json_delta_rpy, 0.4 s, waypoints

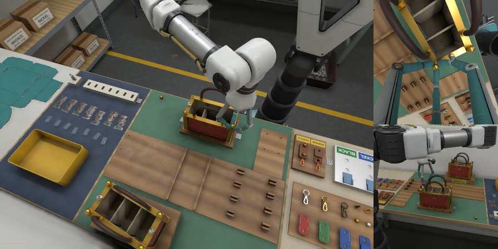R 393 -139 131, -1 0 -100, -64 77 0, 10, tips 0 -11 200, 10 4 199, -9 8 199. Base. Camera 773 -84 740, -44 -28 -86, -49 87 -4

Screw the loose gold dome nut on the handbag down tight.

{"arm": {"position": {"x": 0.1, "y": -0.5, "z": 1.3}, "grip": 0.00, "thumb": {"thumb_x": 0.0, "thumb_y": 12.5, "thumb_z": -5.0}, "index": {"index_x": -19.1, "index_y": -5.0, "index_z": -8.0}, "middle": {"middle_x": 15.0, "middle_y": -15.1, "middle_z": -8.0}}, "base": {"forward": 0.0, "left": 0.1, "turn_left": 0.0}}
